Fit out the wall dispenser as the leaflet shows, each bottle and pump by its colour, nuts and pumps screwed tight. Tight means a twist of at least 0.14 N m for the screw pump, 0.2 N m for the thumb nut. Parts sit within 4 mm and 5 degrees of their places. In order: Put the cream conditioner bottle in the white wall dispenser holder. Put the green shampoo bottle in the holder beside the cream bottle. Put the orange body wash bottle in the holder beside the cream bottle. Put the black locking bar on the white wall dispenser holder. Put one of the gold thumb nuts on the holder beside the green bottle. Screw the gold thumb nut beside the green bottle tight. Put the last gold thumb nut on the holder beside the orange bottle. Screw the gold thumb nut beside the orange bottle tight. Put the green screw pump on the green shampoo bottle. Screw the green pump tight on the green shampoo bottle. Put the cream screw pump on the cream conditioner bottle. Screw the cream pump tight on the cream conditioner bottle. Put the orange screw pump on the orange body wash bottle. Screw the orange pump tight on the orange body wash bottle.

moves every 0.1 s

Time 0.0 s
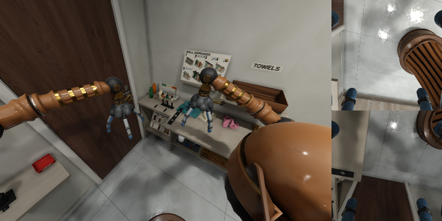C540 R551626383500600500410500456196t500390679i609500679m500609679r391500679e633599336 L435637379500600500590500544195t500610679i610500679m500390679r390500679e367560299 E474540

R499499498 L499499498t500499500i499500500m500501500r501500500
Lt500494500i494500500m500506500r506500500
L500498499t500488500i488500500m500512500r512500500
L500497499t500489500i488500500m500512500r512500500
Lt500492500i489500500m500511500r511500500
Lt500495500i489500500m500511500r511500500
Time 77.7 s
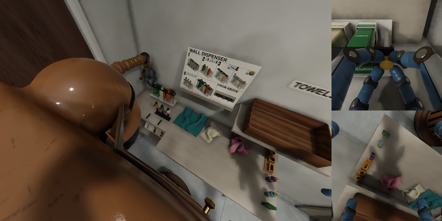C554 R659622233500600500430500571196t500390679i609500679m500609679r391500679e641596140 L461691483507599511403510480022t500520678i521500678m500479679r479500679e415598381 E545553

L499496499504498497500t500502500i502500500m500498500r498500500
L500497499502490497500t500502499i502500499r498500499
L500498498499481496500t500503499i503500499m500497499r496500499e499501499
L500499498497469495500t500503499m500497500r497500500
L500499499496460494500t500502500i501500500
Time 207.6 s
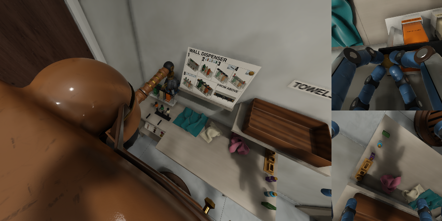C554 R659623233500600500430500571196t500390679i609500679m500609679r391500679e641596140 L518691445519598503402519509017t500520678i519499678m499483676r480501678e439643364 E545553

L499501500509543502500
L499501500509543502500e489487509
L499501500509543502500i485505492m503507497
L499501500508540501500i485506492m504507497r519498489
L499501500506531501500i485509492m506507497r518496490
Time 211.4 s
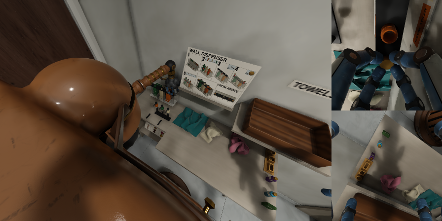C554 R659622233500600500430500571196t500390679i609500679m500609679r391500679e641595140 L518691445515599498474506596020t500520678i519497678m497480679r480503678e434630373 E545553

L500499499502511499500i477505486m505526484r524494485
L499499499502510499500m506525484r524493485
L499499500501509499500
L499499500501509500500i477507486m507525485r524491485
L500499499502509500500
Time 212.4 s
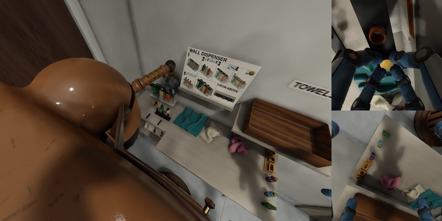C554 R659622233500600500430500571196t500390679i609500679m500609679r391500679e641596140 L518691445515599498503502600019t500519678i519497678m497481679r481503678e433628374 E545553

L499499500501505499500
L499499500501505500500
L499499500501505500500t499486492i477512486m511525485r524489485
L499499500501504500500
L499499500501503500500
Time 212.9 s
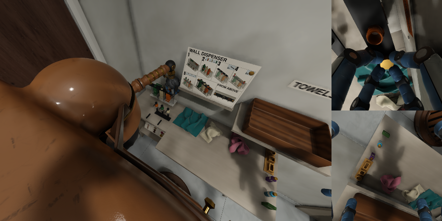C554 R659622233500600500430500571196t500390679i609500679m500609679r391500679e641596140 L518691445515599498510501599019t500520678i519498678m499481679r481500678e432627375 E545553

L499499500501503499500
hold
hold
L499498499503501498500t499489494i482504490m504519489r518496489
L498496499505501496500t500496498i494503497m502507497r507498497
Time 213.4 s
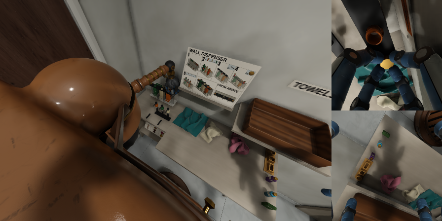C554 R659622233500600500430500571196t500390679i609500679m500609679r391500679e641595140 L518691445517599500512498599019t500520678i520498678m500481679r480499678e431628373 E545553

L498495499506500495500t500501500i501500500m500499500r499500500
L498495499506499495500i501501500r499500500
L499496499502492496500t500502499i501501499m500499499r498500499
L499498499497484498500t500503500i501501499m500499499r497500500
L500499499494474498500t500505500i505500500m500494499r494500500
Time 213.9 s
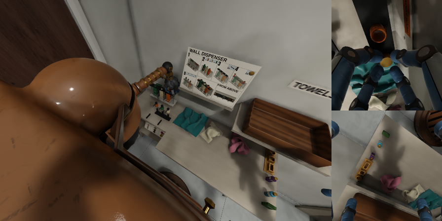C554 R659622233500600500430500571196t500390679i609500679m500609679r391500679e641596140 L518690446523597506494495600026t500523678i522499678m500478679r478499678e428633369 E545553

L500500499493468498500t500504501i505501501e507508497
L500500499493471498500r496501501
L499499499495479499500
L499501499495487501500t500501500
L500502500494492503500
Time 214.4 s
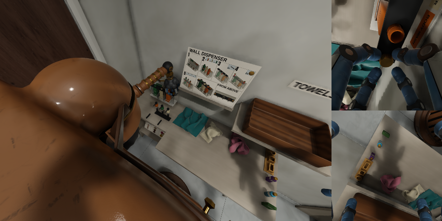C554 R659622233500600500430500571196t500390679i609500679m500609679r391500679e641595140 L518690445521598504453506588035t500527679i526500679m500472678r473500679e431636367 E545553

L501502501494495505500
L501502500495496505500
L500501499497498503500
L499500499i501500500
hold
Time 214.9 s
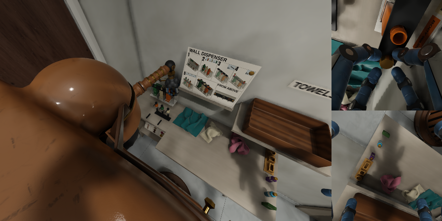C554 R659622233500600500430500571196t500390679i609500679m500609679r391500679e641595140 L518691445516599499449509585035t500527679i526500678m500472678r473500679e435633371 E545553

Li502500500
Lt500498500i498500500m500502500r503500500
L499500500499500500500t500492501i492500501m500508501r505500500
Lt500490500i490500500m500511500
L500500499t500495500i495500500m500505500r506500500
L500500499500501500500t500500499i500500499r506500499
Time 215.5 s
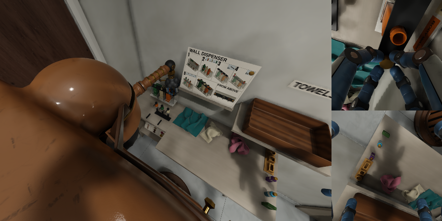C554 R659622233500600500430500571196t500390679i609500679m500609679r391500679e641595140 L518691446515599498448510585022t500520680i521500680m500478680r478500679e436633372 E545553

L500501499501506500500t500496498i494500497m500507497r504500498
L499501499502512500500t500488495i484500492m500516492r512500493
L499500499502514499500t500483491i476500487m501524486r520500487
L500500499502514499500t500481489i474501485m502527484r524499485
L500499499502513499500
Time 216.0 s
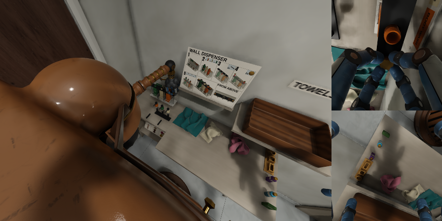C554 R659622233500600500430500571196t500390679i609500679m500609679r391500679e641595140 L518691445515599498466507594019t500518679i519498678m497480679r480501678e435631372 E545553

L500499499502512499500t500484491i478504487m504524486r521497487
L500499499502511500500t500483490i476505486m506526484r523496486
L500499499502510500500
L501499499501509499500i477507486m508526484r524494485
L501499499501508499500i477508486m509526484
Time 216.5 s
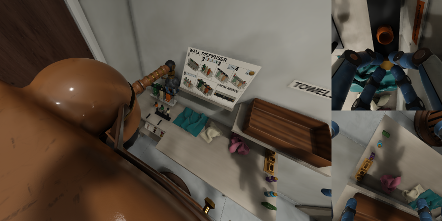C554 R659622233500600500430500571196t500390679i609500679m500609679r391500679e641595140 L518691446515599498485505599019t500518679i518496678m495480679r480503678e434630373 E545553

L501499499501506500500
L500499498501505500500i477510486m511526484r523492486
L500499498501506499500
L500499499501506499500i477512486m512526484r523490486
L500499499501505500500
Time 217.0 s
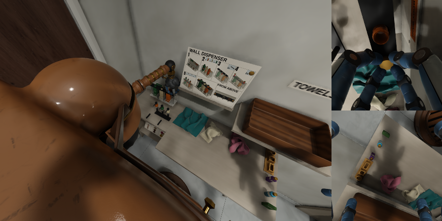C554 R659622233500600500430500571196t500390679i609500679m500609679r391500679e641595140 L518691445515599498494503600019t500519679i518495678m495480679r480504678e433630373 E545553

Li476514485m513526484r522488486
L500499499500503499500e500496503
L500499499500503499500t499482490i475516485m514526484r522487487
hold
L499499499501502500500t499482490i475517484m515526484r521486487
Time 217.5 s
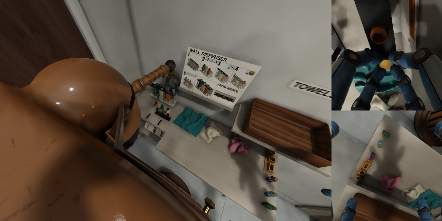C554 R659622233500600500430500571196t500390679i609500679m500609679r391500679e641595140 L518691445515599498497503600018t500519679i519496679m496480679r481503678e433628374 E545553

hold
L499500499t499482489r520484487
hold
Lt499482489m516525484
L499499500501501499500t500490495i486504493m504513493r507502497
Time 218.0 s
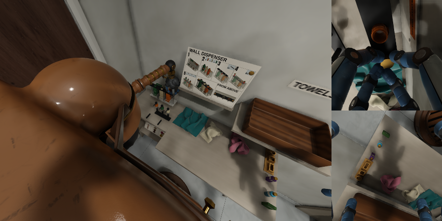C554 R659622233500600500430500571196t500390679i609500679m500609679r391500679e641595140 L518691446515599498498502600018t500520679i518506678m507482678r490485671e433628374 E545553

L500499500502501498500t500499500i501492501m494499501r492513506
L500497498504501497500t500501500i506488503m490494503r489515507
L500496498504500497500i506490502m492495502r489515506
L500497500503499498500t500500499i504496501m495496501r491512504
L500499500t500501499i503497500m496497500r494504502
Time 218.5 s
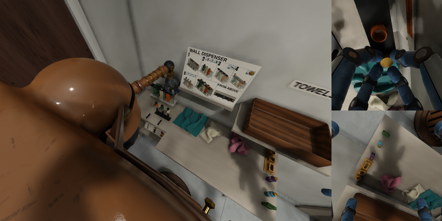C554 R659622233500600500430500571196t500390679i609500679m500609679r391500679e641595140 L518690445519598503498497600023t500522680i522499680m502479679r481498677e430630371 E545553

L500500499501500499500t500506499i506499499m495493499r492502501
L499499499i506500499m497494499r495502501
Li505502499m500496500r496501501
Li501502500
hold
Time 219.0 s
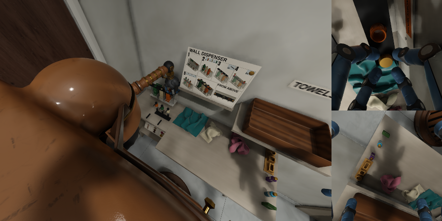C554 R659622233500600500430500571196t500390679i609500679m500609679r391500679e641595140 L518690445519598504498496600035t500527679i529499678m499472679r474499678e429631371 E545553

L499499499501500499500m501500500r499500500
L499499499501500498500
L499499499502500498500
L499499499502499498500
L499499499500494498500
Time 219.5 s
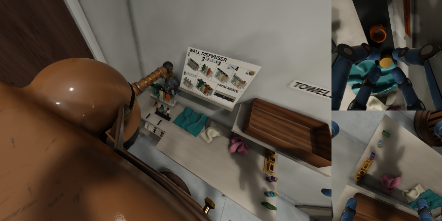C554 R659622233500600500430500571196t500390679i609500679m500609679r391500679e641595140 L518690445522597506498494600035t500527679i528500679m500472679r473499678e428633369 E545553

L499499499497487498500
L499499499495480498500
L499500499494475499500
L499499499495478499500
L500499499496484499500
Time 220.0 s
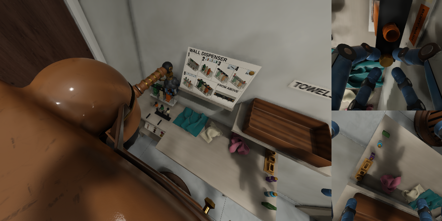C554 R659622233500600500430500571196t500390679i609500679m500609679r391500679e641595140 L518690445523597506462503593035t500527679i528500679m500472679r473499678e430637366 E545553

L500500500496489501500
L500502500495493504500
L500503500494495505500
L500503500494496504500
L500501500496498503500
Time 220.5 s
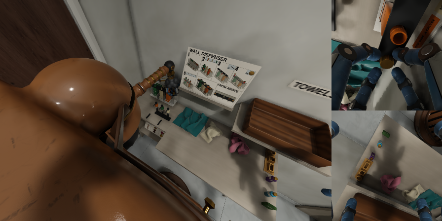C554 R659622233500600500430500571196t500390679i609500679m500609679r391500679e641595140 L518691445517599499449509585035t500527679i527500678m500472679r473499678e435634370 E545553

Li500500501
L499500499500500500500r499501501
hold
Lt500498500i498500500m500503500r502501500
Lt500492500i493500500m500508500r508500500
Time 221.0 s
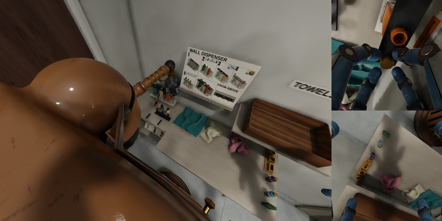C554 R659622233500600500430500571196t500390679i609500679m500609679r391500679e641595140 L518691445516599498448510585033t500526678i525500679m500474679r474500679e436634371 E545553

L500500500t500490500m500510500r505500500
L500500500499500500500t500496500m500505500r505500500
L499500499500501500500i499500500m500502499r502500499
L499500499501507500500t500494497i490500495m500511494r511500495
L499500499502513500500t500487493i482500489m500520488r519500489e499493504
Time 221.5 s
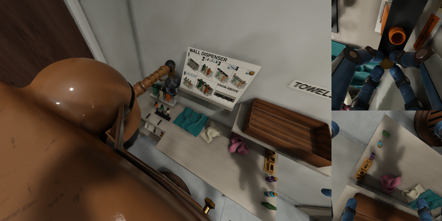C554 R659622233500600500430500571196t500390679i609500679m500609679r391500679e641595140 L518691445515599498455509589021t500520679i520499678m499480679r480500679e436633371 E545553

L500500499502514499500t500483490i476501485m501525485r525500485
L499499499502513499500t500487492i481501488m501520488r520499488
L499499499502513499500t500490494i485502492m502516491r516498491
L500499499502512500500t500488493i484504491m504519489r519497489
L500498499502510500500t500487493i482505490m505521488r521496488
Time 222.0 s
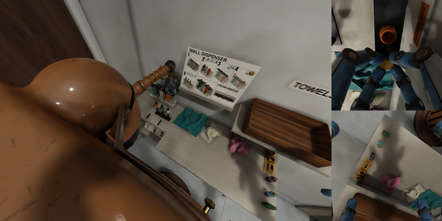C554 R659622233500600500430500571196t500390679i609500679m500609679r391500679e641596140 L518692445515599498477506597019t500519678i519497677m497480678r480503678e435631372 E545553

L500498499502509499500t500485491i479505488m506523486r524495486
L500499499501509499500i479506488m507523486r523494486
L500499499501508500500i479508488r523493486
L500498499501506500500m508523486r523492486
L499498499501506500500
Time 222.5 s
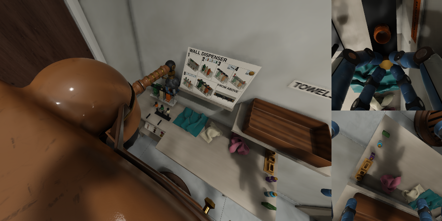C554 R659622233500600500430500571196t500390679i609500679m500609679r391500679e641596140 L518692445515599498490504599019t500519678i519496678m496480678r481504678e434630373 E545553

L499499499501506500500i478511487m509523486r522491487
L499499499501505499500
L499499499501504499500i478513487m511523486r521489487
L499499499501503500500
L499499499500503500500i478514486m512523486r521487487
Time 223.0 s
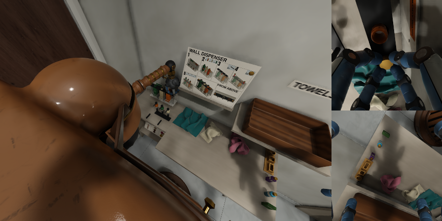C554 R659622233500600500430500571196t500390679i609500679m500609679r391500679e641596140 L518692445515599498496503600019t500519678i519495678m496481678r481504678e434630373 E545553

L499499499500503499500
Li478516486m513523486r521486487
L499499499501502500500
Li478517486r520485487
hold
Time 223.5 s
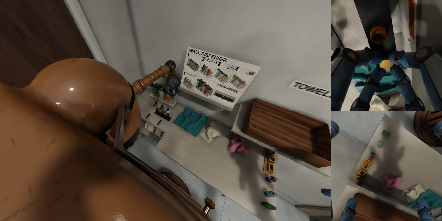C554 R659623233500600500430500571196t500390679i609500679m500609679r391500679e641596140 L518692445515599498498502600019t500519678i520497678m497481678r481503678e434630373 E545553

Lt500488494i481508490m505518490r516493491
L498498499502501498500t500496498i494504497m503506497r506499497
L498497500503501497500t500499500i500499500m500499501r499505501
L498496500504500497500t500500499i501500500m500498500r498504500
L498496499504500498500t500501499i501500500m500497500r498504500
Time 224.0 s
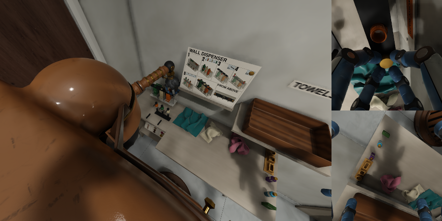C554 R659622233500600500430500571196t500390679i609500679m500609679r391500679e641596140 L518691445518598502498498600023t500522679i522496679m496479679r480499678e431631371 E545553

L498497499t500502499i502501499m501498499r498504499
L499498499501500499500t500504499i504500499m501496499r496504500
Lt500503500i503501500m501496500r496502500
Lt500502501i503502501m502496501r496499501
Lt500502501i502503501r497498501e500495504
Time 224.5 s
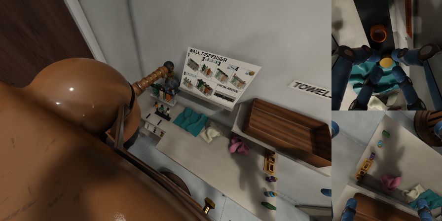C554 R659623233500600500430500571196t500390679i609500679m500609679r391500679e641596140 L518690445519598504498496600032t500526678i525498678m498474678r475502678e430632370 E545553

Lm502498501r497498501e496488508
Le493483510
Lm501499500e493480511
Li501501500e494479511
Le496483509
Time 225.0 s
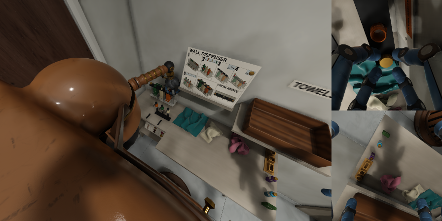C554 R659622233500600500430500571196t500390679i609500679m500609679r391500679e641596140 L518690445519598504498496600034t500527679i527500678m500473679r473501679e426623374 E545553

hold
hold
hold
L498496499t500505500i505500500m500495500r495499500
L496493498
L493490495500500501500
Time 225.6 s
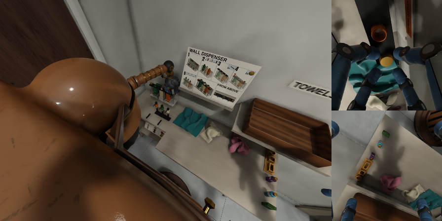C554 R659622233500600500430500571196t500390679i609500679m500609679r391500679e641595140 L518689445519598504498496600041t500531679i530500678m500470679r470500679e424621375 E545553

L489488491499499502500
L484487486499498503500
L478488482499497504500
L472490476498495505500e480496492
L468492471497494506500e478496489
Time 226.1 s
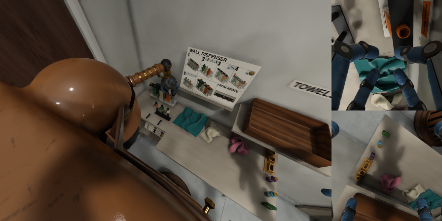C554 R659622233500600500430500571196t500390679i609500679m500609679r391500679e641595140 L507683437513599504493497600044t500532679i532500678m500468679r468500679e415619371 E545553

L467493468497494506500e477499486
L469493466498494505500e478501485
L474493466498495505500
L480493467497496505500
L487493472497497504500
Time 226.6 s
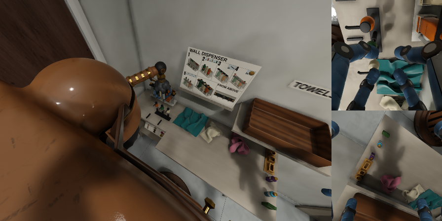C554 R659622233500600500430500571196t500390679i609500679m500609679r391500679e641595140 L493679419504600502483499598044t500532679i532500678m500468679r468500679e402620362 E545553

L492493477498498503500
L496494484499498502500e496493501
L499496490499498502500e498489505
L500498495e501492506
hold
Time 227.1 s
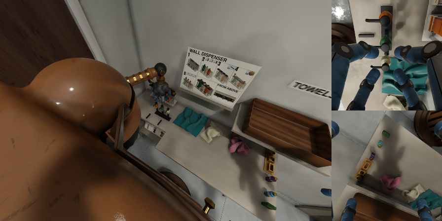C554 R659622233500600500430500571196t500390679i609500679m500609679r391500679e641596141 L491677411500600500479500598044t500532679i532500678m500468679r468500679e399617361 E545553

hold
L499499499
hold
L499504498
L499509498
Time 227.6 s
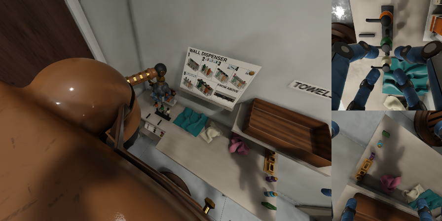C554 R659622233500600500430500571196t500390679i609500679m500609679r391500679e641595140 L490678411500600500479500598044t500532679i532500678m500468679r468500679e399618361 E545553

L499514499
L499519499501500499500
L500523498
L499525497
L499525498
